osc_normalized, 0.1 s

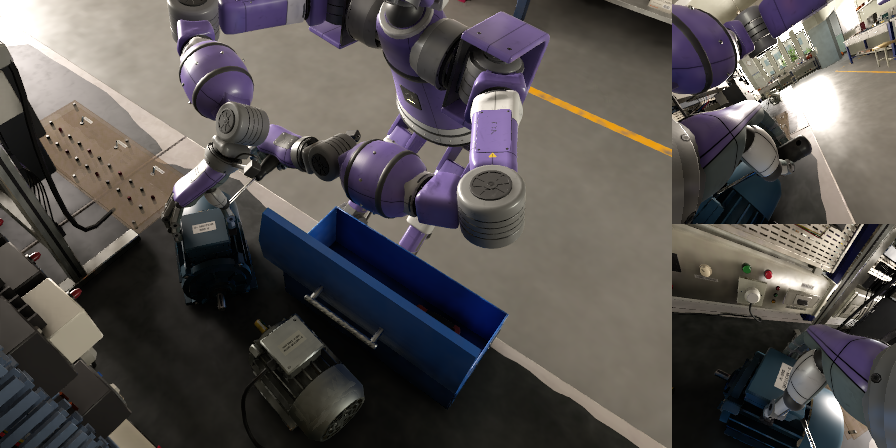R 590 -35 183, 9 17 -98, 88 -47 0, 83, tips 15 -2 124, 21 96 125, 4 96 125, -12 95 121. L 380 -81 188, -3 -42 -91, -20 89 -40, 24, tips 13 -26 124, 19 -64 125, 4 -65 126, -13 -63 122. Camera 843 551 985, -44 -42 -80, -71 70 2

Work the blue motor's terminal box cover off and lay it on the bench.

[-0.002, 0.000, 0.006, 0.000, 0.000, 0.000, -0.35, 0.007, 0.115, -0.019, -0.006, -0.068, 0.000, 0.000, -0.034, 0.000, -0.001, -0.015, 0.005, 0.000, 0.000, 0.000, 0.000, 0.000, 0.000, 0.83, 0.000, 0.000, 0.000, 0.000, 0.000, 0.000, 0.000, 0.000, 0.000, 0.000, 0.000, 0.000]
